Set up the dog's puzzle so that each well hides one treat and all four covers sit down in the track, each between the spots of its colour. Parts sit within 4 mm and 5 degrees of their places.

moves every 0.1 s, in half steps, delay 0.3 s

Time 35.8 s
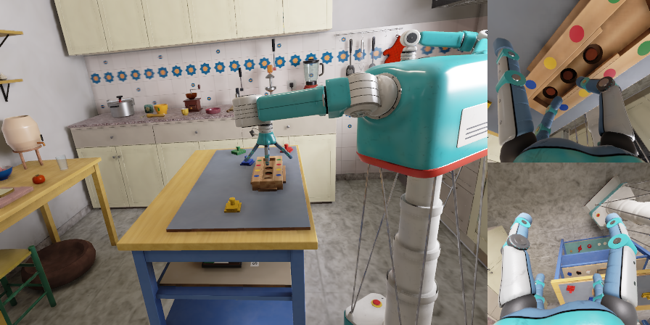C520 R683551600500600499412500452126t500427623i572500623m500572623r428500623e750510576 L518605547500600500512500599035t500524623i592500612m500476623r404500609e502539477

hold
B500500504
B501500510
B502500520
B502501528
L500498496 B502502535
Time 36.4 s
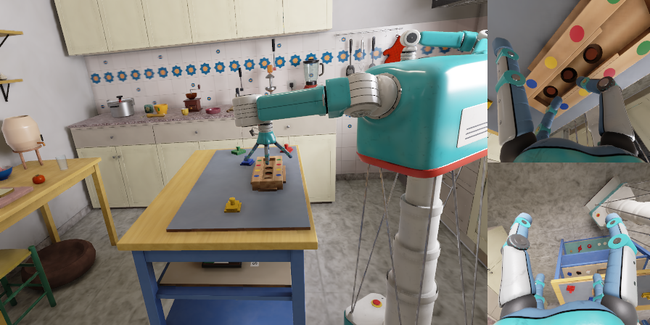C520 R682552601500600499413500451126t500427623i572500623m500572623r428500623e749510577 L518604546500600500511500599035t500524623i592500612m500476623r404500609e502539476

R498498500 B503503540
B504504546
B504505552
L500498498 B505506557
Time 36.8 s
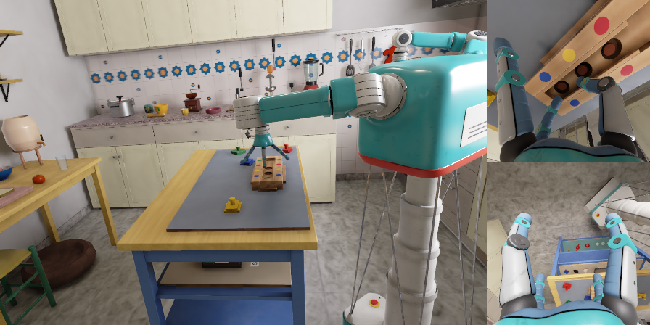C520 R672551605500600499417500444126t500427623i572500623m500572623r428500623e738510589 L513604536500600500502500600035t500524623i592500612m500476623r404500609e503539463

B505508559
B505510561
L500498500 B506512564
R500498498 B506515567
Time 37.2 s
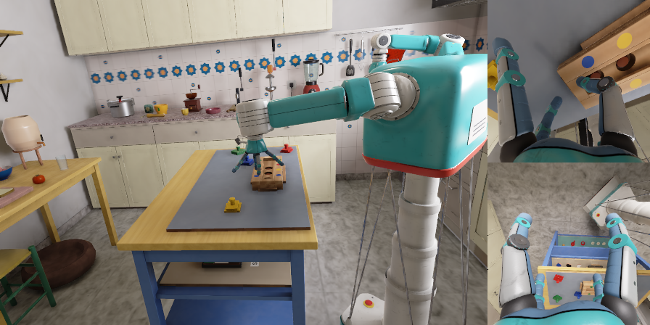C520 R649551611500600499429500430126t500427623i572500623m500572623r428500623e716510608 L505604515500600500484500599035t500524623i592500612m500476623r404500609e508539441

B506517567
B505520568
L500498498 B506522567
B506525562
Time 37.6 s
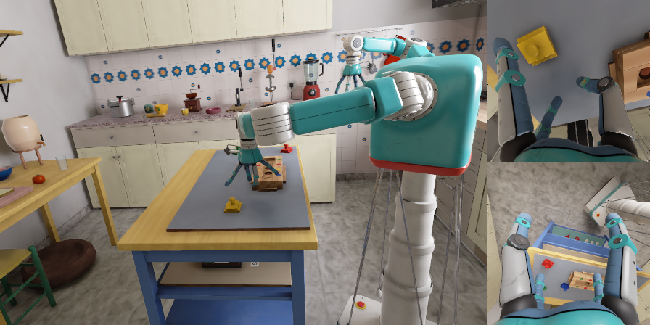C520 R618552613501600500446500416126t500427623i572500623m500572623r428500623e683510626 L499604487500600500463500593035t500524623i592500612m500476623r404500609e521539415

B505527562
B504530560
B504533557
B504536554
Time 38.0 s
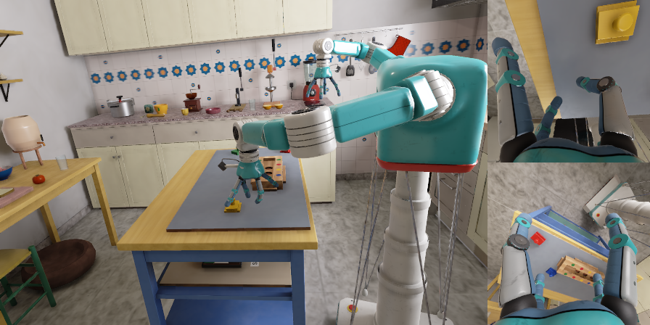C520 R583552607501600500470500405126t500427623i572500623m500572623r428500623e642510637 L501604455500600500440500580035t500524623i592500612m500476623r404500609e540539390

R498498498 B504538553
B503541549
L500498500 B503543543
B503546537
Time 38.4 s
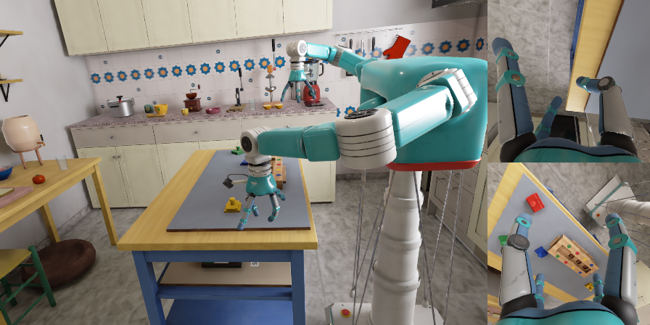C520 R553552595501600500493500400126t500427623i572500623m500572623r428500623e604510637 L509604428500600500423500564035t500524623i592500612m500476623r404500609e561539374

B504548532
B505549533
B506551534
B508552526
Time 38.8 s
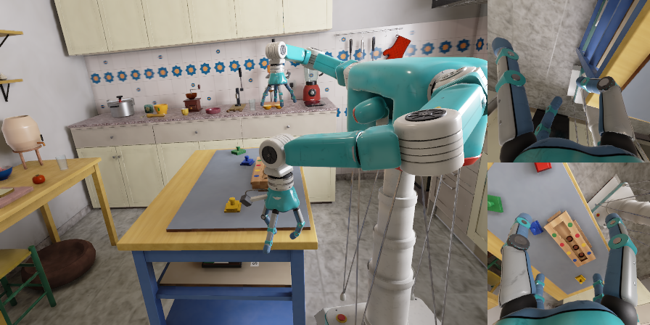C520 R533552581501600500510500400126t500427623i572500623m500572623r428500623e579510633 L518605409500600500413500550035t500524623i592500612m500476623r404500609e578539366

R500498500 B508553514
L498498502 B508554502
B507554496
L504496500 B505555488
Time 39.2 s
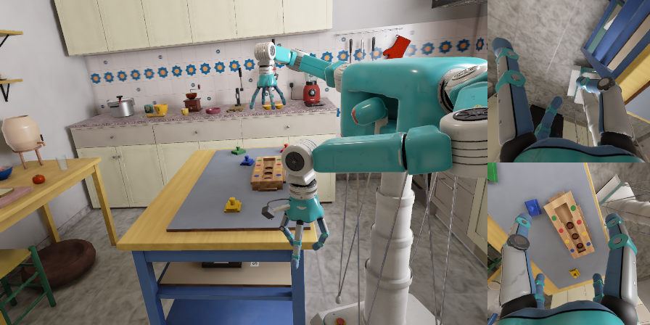C520 R520551568501600500524500403126t500427623i572500623m500572623r428500623e560510626 L529605395500600500407500537035t500524623i592500612m500476623r404500609e593539361

hold
hold
hold
hold
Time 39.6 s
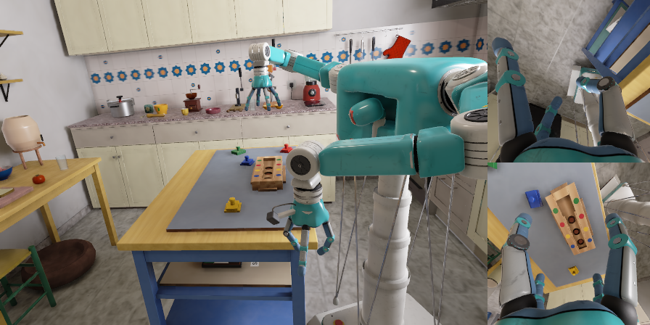C520 R521551570501600501521500402126t500427623i572500623m500572623r428500623e564510628 L526605397500600500408500539035t500524623i592500612m500476623r404500609e588539362

hold
hold
hold
hold
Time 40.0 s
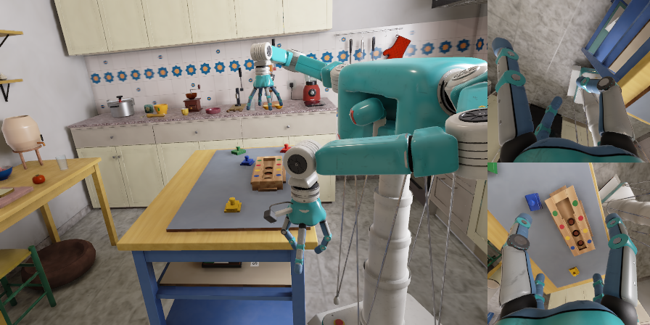C520 R519551567501600500524500403126t500427623i572500623m500572623r428500623e559510626 L529605394500600500407500536035t500524623i592500612m500476623r404500609e592539361

hold
R502480502t500503500i497500500m500497500r503500500 L502476502t500501500m500498500 B500500501
R503466508t500512500i489500500m500489500r511500500 L504454498
R491496515500496500500i488500500m500488500r512500500 L502456478
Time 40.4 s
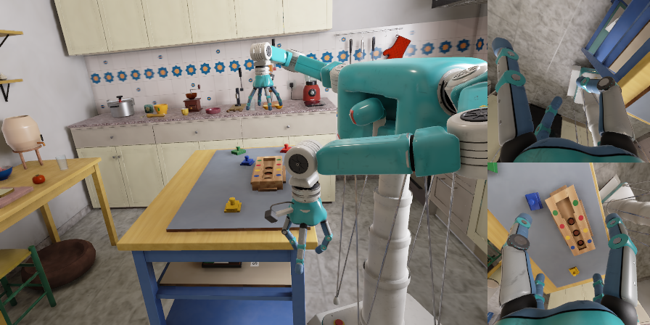C520 R519551568501600500524500403126t500427623i572500623m500572623r428500623e560510626 L528605395500600500407500537035t500524623i592500612m500476623r404500609e591539361

R479536534500496500500t500510499i489500499m500489499r511500499 L488466483
R474560542500496500500t500507499i490500499m500490499r510500499 L485480489
R479560538500494500500t500506500i489500500m500489500r511500500 L498490498
R481558532500494500500t500505500i488500500m500488500r512500500 L508496497
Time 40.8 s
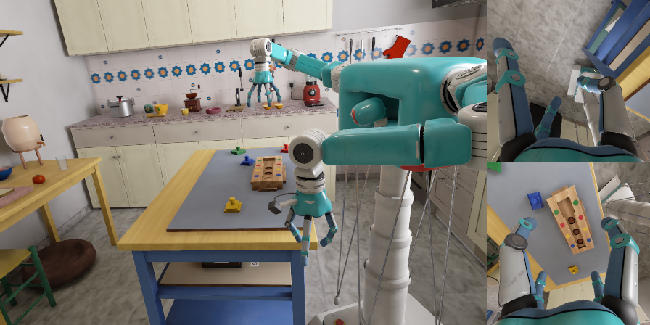C520 R518550570501600500526500403110t500438623i562500624m500562624r438500624e561510627 L529597392500600500407500536038t500525623i592500612m500474623r404500609e593535361

R476560528500494502500t500505500i488500500m500488500r512500500 L506498496
R472562528500492502500t500507500i488500500m500488500r512500500 L502500498
R475562532500492500500t500508500i488500500m500488500r512500500
R479560532500494500500t500509500i488500500m500488500r512500500
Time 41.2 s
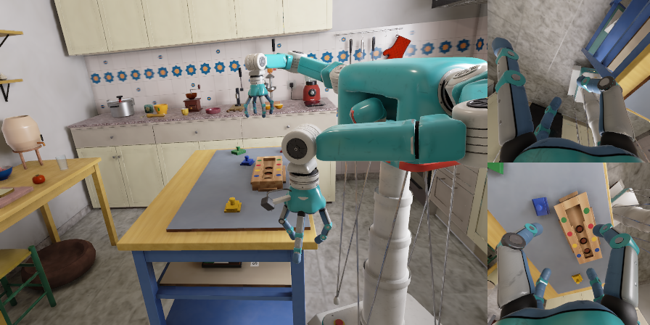C520 R512564578501600500529500404091t500445623i550500623m500550623r450500623e563513629 L527596391500600500407500537038t500525623i592500612m500474623r404500609e593535361

R481560532500494502500t500509500i488500500m500488500r512500500
R479560532500494502500t500509500i488500500m500488500r512500500
R477562532500494500500t500512500i495500500m500495500r505500500
R477562532500494500500t500512500i495500500m500495500r505500500
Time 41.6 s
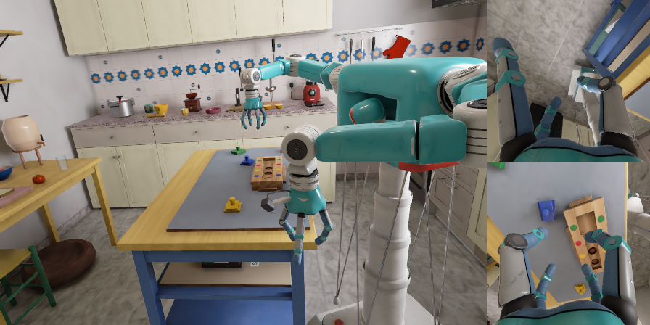C520 R507578585501600500534500406068t500454623i536500623m500536623r464500623e562518630 L527596391500600500407500537038t500525623i592500612m500474623r404500609e593535360

R479560532500496500500t500512500i497500500m500497500r503500500
R479560532500496500500t500502499i493500498m500493498r507500498
R479560532500494502500t500509496i481500493m500481493r519500493e485522493
R484552525502494502500t500503499i496500499m500496499r504500499
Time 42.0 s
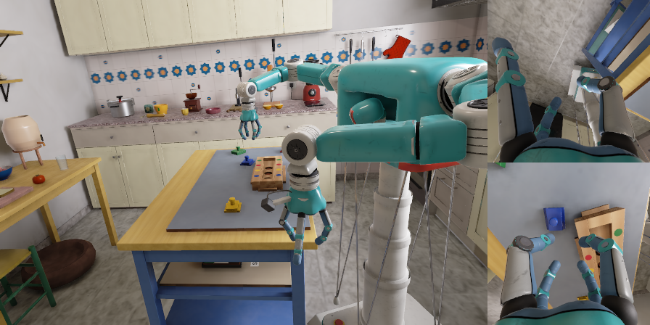C520 R501593592501600500539500408047t500468623i528500623m500528623r472500623e560523629 L527596391500600500407500537038t500525623i592500612m500474623r404500609e593535360

R487534517t500512497i488500495m500488495r512500495
R495520510500498500500t500498502i509500503m500509503r491500503
R498508504t500498502
R502502500i510500504m500510504r490500504
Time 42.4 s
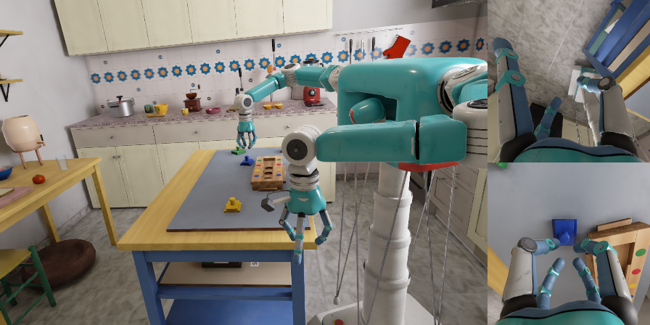C520 R497605598501600501542500409028t500475621i517500620m500517620r483500620e557528628 L527596391500600500407500537038t500525623i592500612m500474623r404500609e593535360

hold
hold
hold
hold
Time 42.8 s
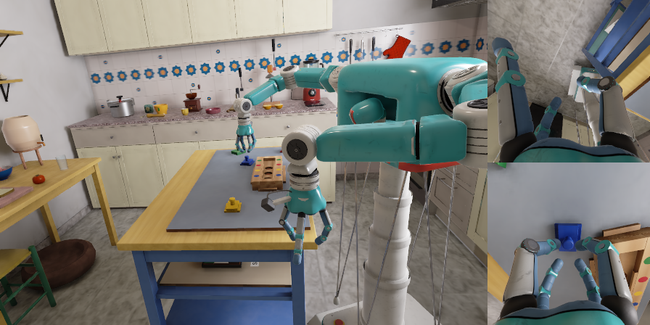C520 R496608599501600500543500410036t500474623i524500623m500524623r476500623e557529628 L527596391500600500407500537038t500525623i592500612m500474623r404500609e593535360

hold
R502494500
hold
hold
